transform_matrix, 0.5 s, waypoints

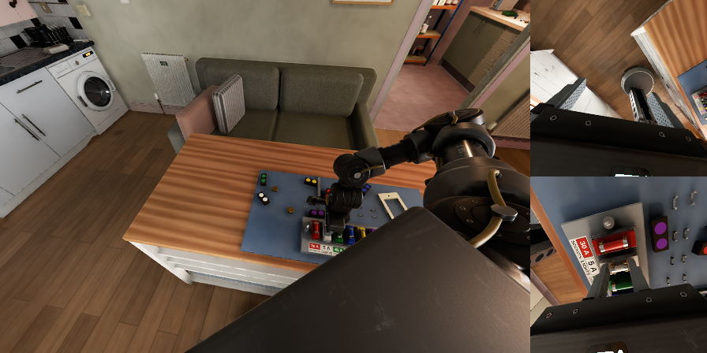R 286 -388 74, 0 0 -100, 79 -62 0, 34. L 463 432 568, 0 0 -100, 0 -100 0, 110. Base. Head -29 50. Camera 118 -37 740, 57 -31 -76, -48 -88 0
right matrix: 0.618 0.786 0.002 0.286 0.786 -0.618 -0.003 -0.388 -0.001 0.003 -1.000 0.074; gripper: 0.034
left matrix: 1.000 0.000 0.000 0.463 0.000 -1.000 0.000 0.432 0.000 0.000 -1.000 0.568; gripper: 0.110
base: 0.000 0.000 0.000
head: -0.499 0.870

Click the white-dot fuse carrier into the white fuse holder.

right matrix: 0.765 0.644 0.001 0.354 0.644 -0.765 0.001 -0.355 0.001 0.000 -1.000 0.096; gripper: 0.038
